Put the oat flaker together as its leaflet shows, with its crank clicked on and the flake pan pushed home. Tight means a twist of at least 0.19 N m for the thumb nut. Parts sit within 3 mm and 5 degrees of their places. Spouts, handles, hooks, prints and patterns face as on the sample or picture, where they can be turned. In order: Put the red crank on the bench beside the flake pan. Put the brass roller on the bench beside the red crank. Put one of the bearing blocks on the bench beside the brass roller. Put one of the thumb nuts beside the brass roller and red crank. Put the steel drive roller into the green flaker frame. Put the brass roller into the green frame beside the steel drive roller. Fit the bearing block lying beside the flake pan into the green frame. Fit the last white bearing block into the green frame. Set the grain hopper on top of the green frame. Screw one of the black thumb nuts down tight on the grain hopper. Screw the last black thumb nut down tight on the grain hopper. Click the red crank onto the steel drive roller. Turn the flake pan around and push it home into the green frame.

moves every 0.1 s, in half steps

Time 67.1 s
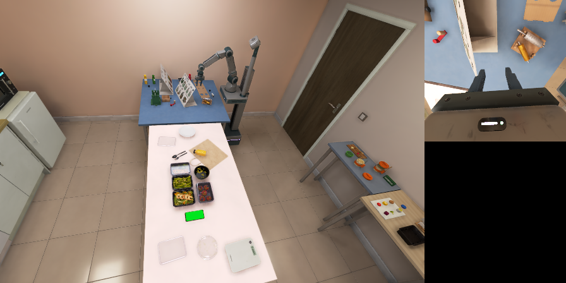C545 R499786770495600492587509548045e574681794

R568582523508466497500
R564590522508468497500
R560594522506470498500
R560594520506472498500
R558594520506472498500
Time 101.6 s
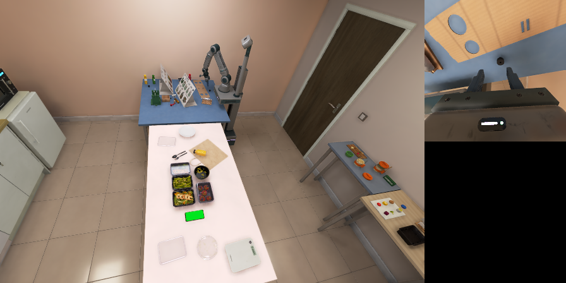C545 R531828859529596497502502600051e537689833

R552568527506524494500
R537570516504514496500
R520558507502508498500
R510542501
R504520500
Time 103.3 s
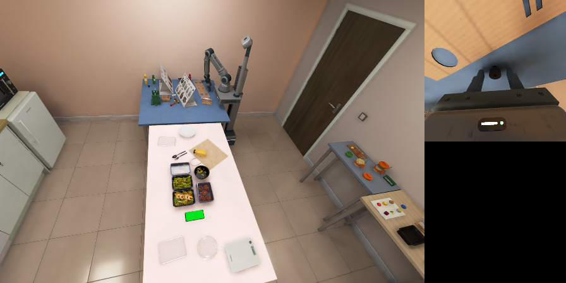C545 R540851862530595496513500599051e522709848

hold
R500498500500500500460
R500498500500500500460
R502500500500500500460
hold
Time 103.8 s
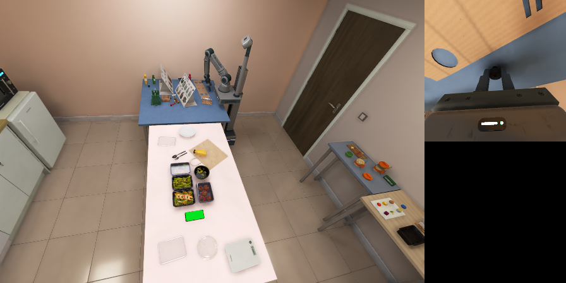C545 R540851862530595496513500599025e522709848

hold
hold
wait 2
R500482498
R498464498
R491442491500502500500
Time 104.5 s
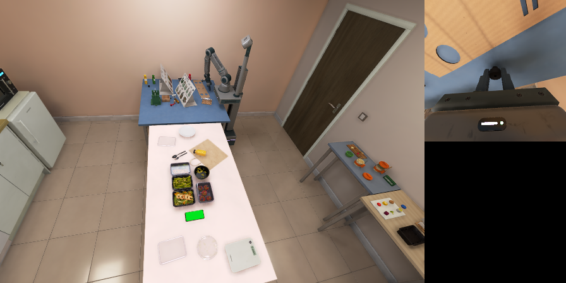C545 R540846862530595496513500599025e524706846

R483432479500506500500
R465428460502510500500
R450430445502514500500
R440432436500516502500
R435434432500518502500
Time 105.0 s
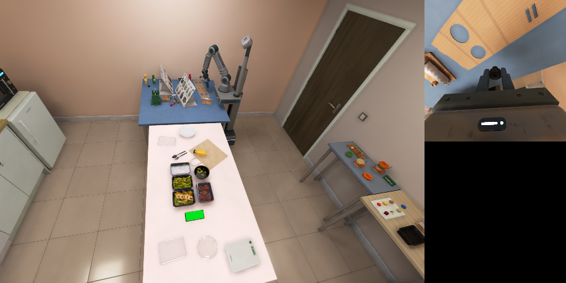C545 R530830851529596494522499597025e533691831

R435436432500518502500
R435436430500518502500
R435436430500518502500
R435436430500518502500
R435438430498518502500
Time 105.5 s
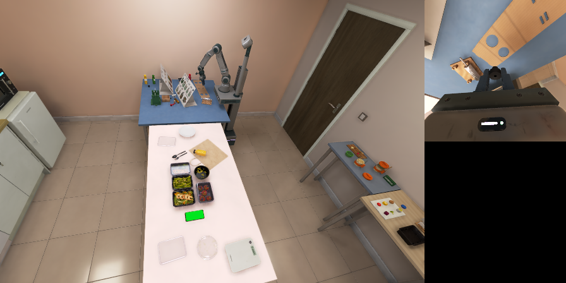C545 R513813833526596491538499593025e542683817

R435438430498518502500
R433438430500518500500
R433438428500518500500
R433440428500518500500
R435440430498520502500
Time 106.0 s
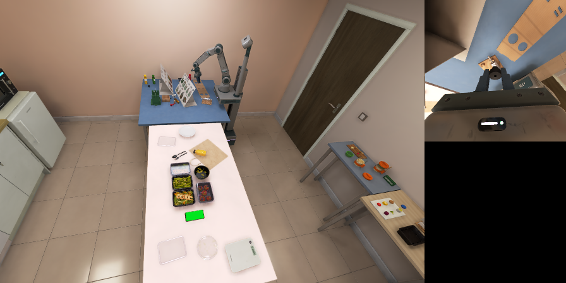C545 R497797815524596486552499585025e546681809

R433440430498520502500
R433440430500518502500
R431442428500518500500
R431446426500518500500
R429458423498520500500
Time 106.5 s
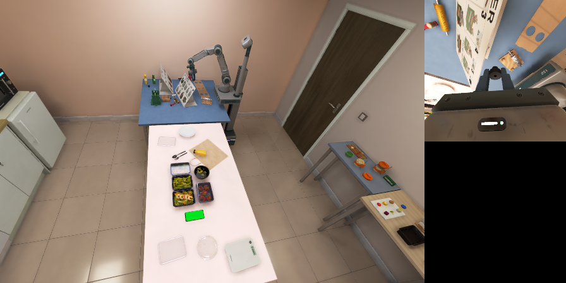C545 R478780794520596482567500574025e544682804

R427476421498520500500
R427506421498520500500
R427534423498520500500
R435562430500518502500
R444578440500516502500
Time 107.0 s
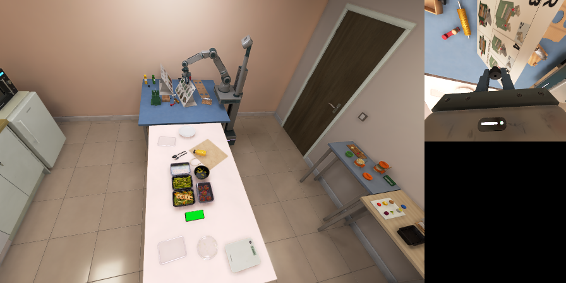C545 R461785776518596478578500563025e530691797

R448588445498514500500
R451590449498514500500
R451592449498514502500
R453592449500512502500
R453592449500512500500
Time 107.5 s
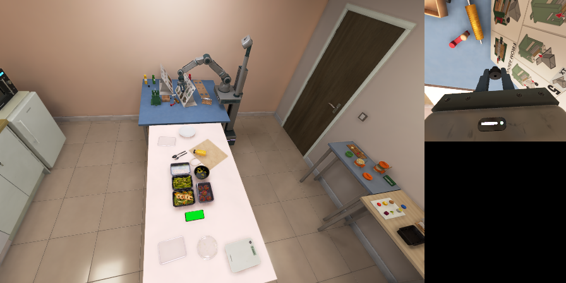C545 R449807762515596475585500553025e515706789

R451592449498514500500
R451590451498514500500
R453590451498512502500
R457590455498510502500
R463588462498510500500
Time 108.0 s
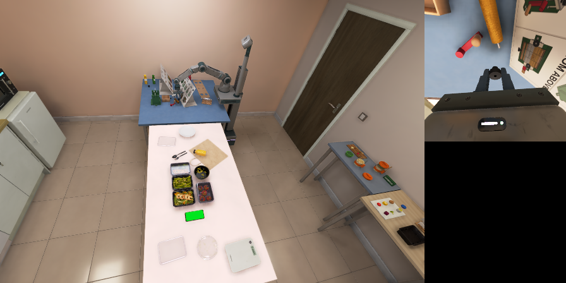C545 R436833748513595472590500543025e502728782

R474580474500508500500
R485572485
R493556492500502502500
R498542498
R498522500
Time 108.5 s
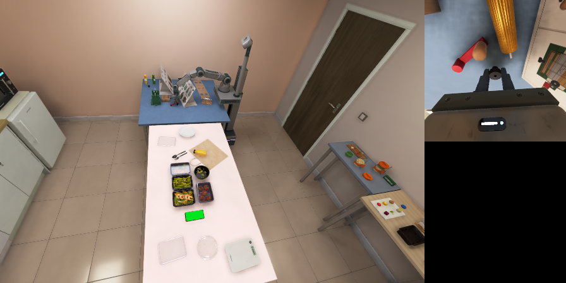C545 R433847745512595472592500540025e498743779

R500508500
hold
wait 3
R500504502
R500508502
R500510500
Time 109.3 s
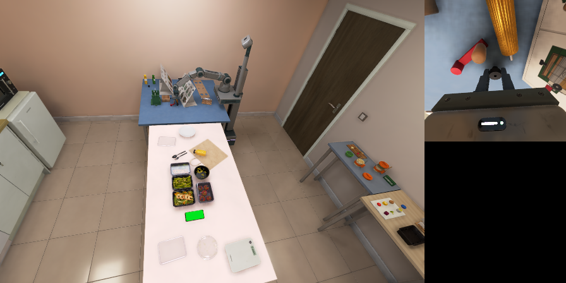C545 R433849746512595472592500540025e497744779

R500508498
R500508500
R500510500
R500500500
hold
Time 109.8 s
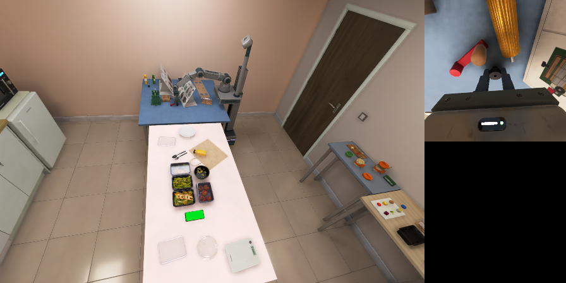C545 R433850745512595472592500540025e497746779

hold
hold
hold
hold
R500500502500500500520
hold
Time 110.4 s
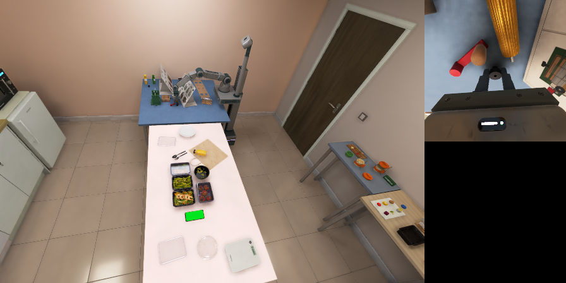C545 R433850745512595472592500540041e497745779

hold
hold
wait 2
R498482504
R497462508
R501434512
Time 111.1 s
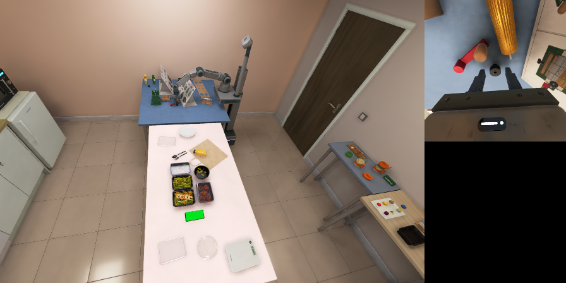C545 R433846747512595472592500540045e497743780

R513416513
R527402518
R542398523
R550398527
R552398527
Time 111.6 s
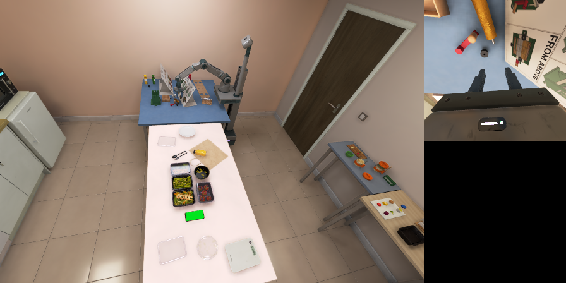C545 R440823751511595472592501540045e506720783

R550400527500500498500
R550400527
R552400529
R554400528
R558406530
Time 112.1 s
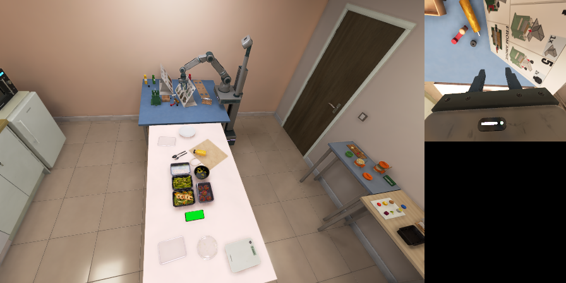C545 R455795759512595472592500540045e522699788

R562412532
R569416536
R575420539
R581430543
R585444544498500500500
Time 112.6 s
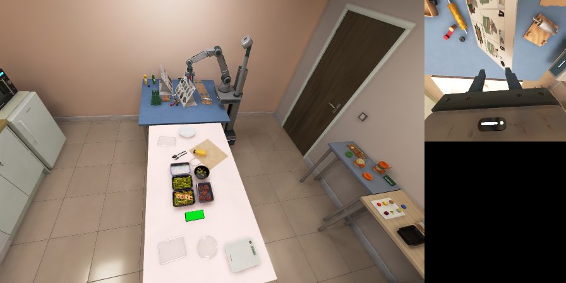C545 R471776768512595472592500540045e543683796

R591474546
R591508548500500498500
R579548541
R562578532
R552598527
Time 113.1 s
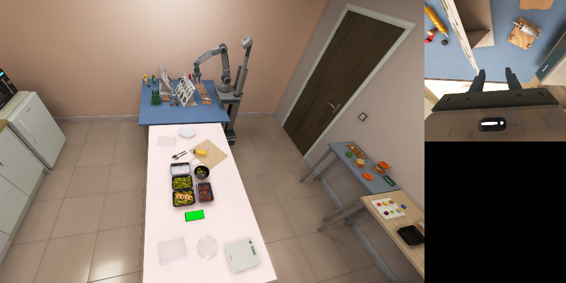C545 R493784779512595472592500540045e558677802

R546602525
R544604523
R542604521
R542604523
R544602523
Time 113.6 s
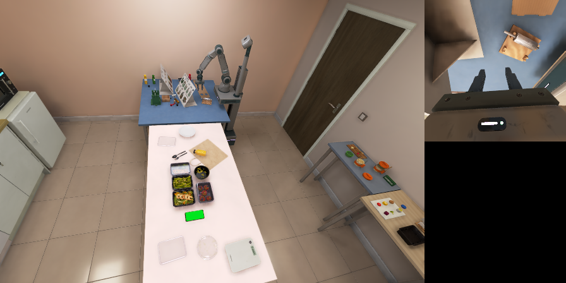C545 R504811785512595472592500540045e547681801

R542598521
R537588520
R529568516
R519544511
R508522505
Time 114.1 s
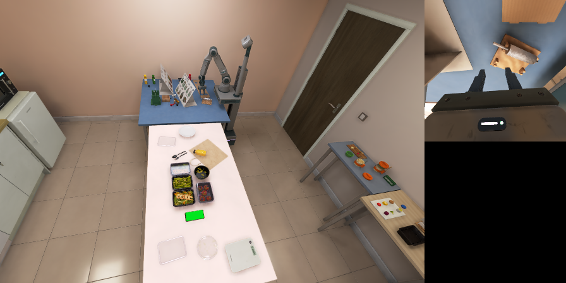C545 R512829789512595472592500540045e532689805

hold
hold
hold
B496500500
B485500500
R502498500 B468500500
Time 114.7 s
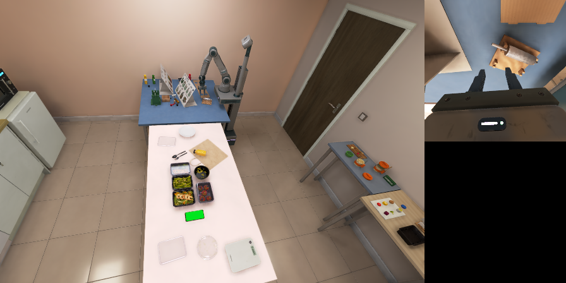C545 R513830789512595472592500540045e533689806

B453500500
B444500500
B442500500
B447500500
B457500500
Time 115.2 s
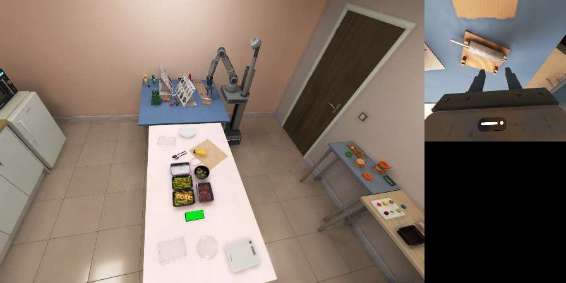C545 R540829795512595472592500540045e559689812

B472500500
B488500500
hold
hold
hold
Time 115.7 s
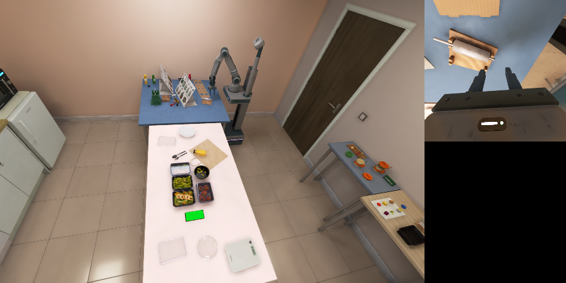C545 R547829797512595472592500540045e566689814

hold
hold
hold
R498500500500496502500
R494500500502488504500
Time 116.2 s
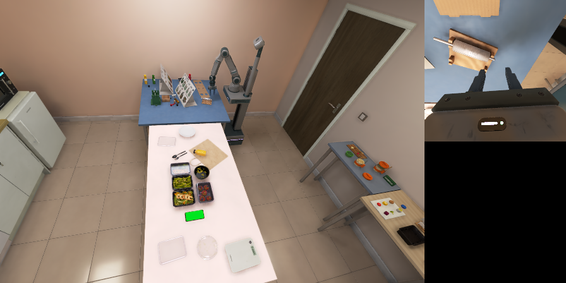C545 R547829797512595472591501540045e566689814

R486498499503480508500
R482498499505474510500
R480498499505470512500
R480498499507468512500
R480498499507466512500
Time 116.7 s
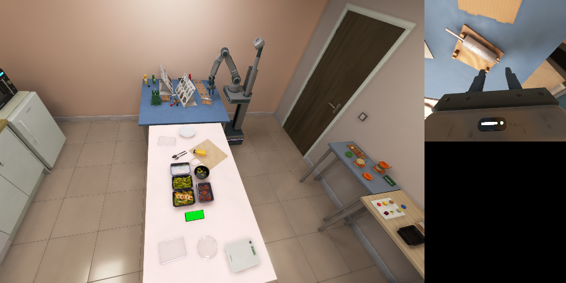C545 R543829797510597477581506558045e567689811

R480498499507466512500
R478498501507466510500
R478498501507466510500
R480498499507466510500
R480498499507466508500
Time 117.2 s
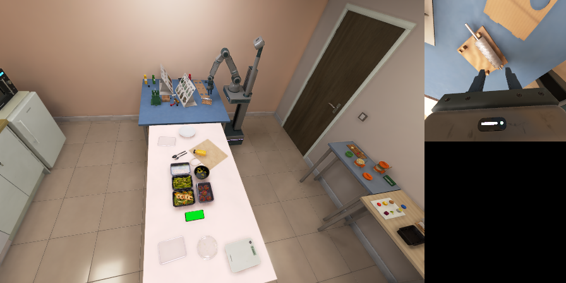C545 R537828797506599486557508582045e567689807

R480498499509466507500
R480498499509466507500
R478496499509466507500
R478498499508466505500
R480506499508466505500
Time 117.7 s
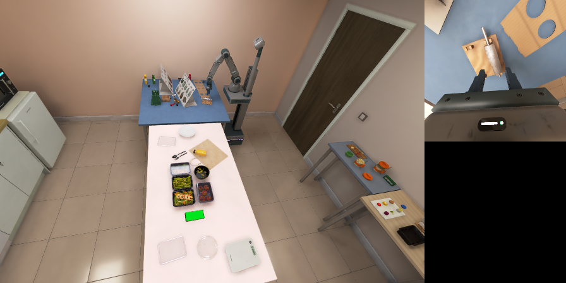C545 R532828797502600495529504596045e568689802

R482514499508468505500
R486532501506476504500
R492546501504486502500
R496546500502492500500
R498534500
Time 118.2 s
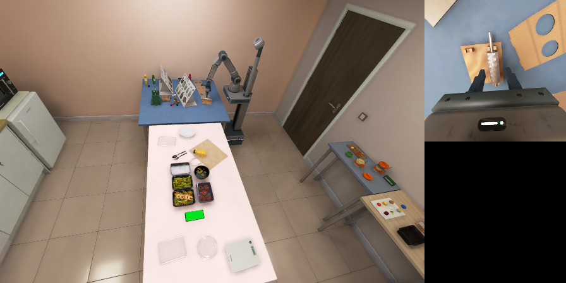C545 R529836796500600500511500599045e561695799

R500520502
hold
hold
hold
hold
R500512496
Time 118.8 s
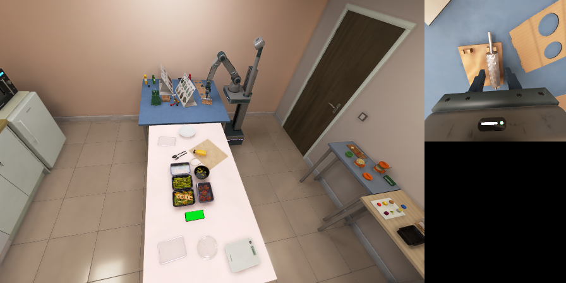C545 R529839797500600500511500599045e558697799

R501526492500500502500
R501534492
R502536494
R500532498
R500528500
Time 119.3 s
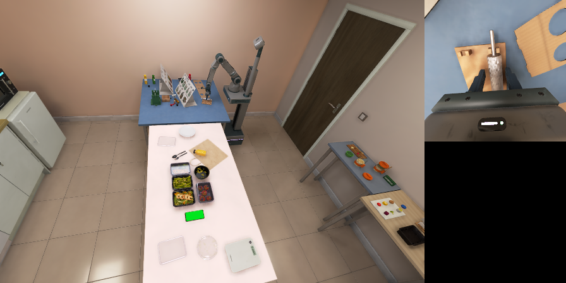C545 R529847795500600500511500599045e553703797

R500516502
hold
R500500500
R500500498500500500460
R500500500500500500460
